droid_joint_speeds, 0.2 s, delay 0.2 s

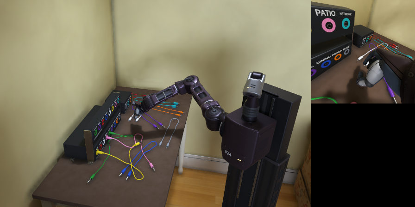R joints 71 121 -97 96 48 -58 133, 153 -712 88, 36 -27 -89, -60 -80 0, 14, tips 14 21 91, 14 58 92, 6 36 62, -8 34 55, -18 32 50. Torso joints 576. Base. Camera 1078 572 1054, -57 -67 -48, -76 65 1

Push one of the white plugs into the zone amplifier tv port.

[-0.15, 0.14, 0.12, 0.47, -0.01, 0.08, -0.36, 0.83, 0.000, 0.000, 0.000, 0.000, 0.000, 0.000, 0.000, 0.000, 0.000, 0.000, 0.000, 0.000, 0.000, 0.000, 0.000, 0.000, -0.002, -0.001, 0.00]
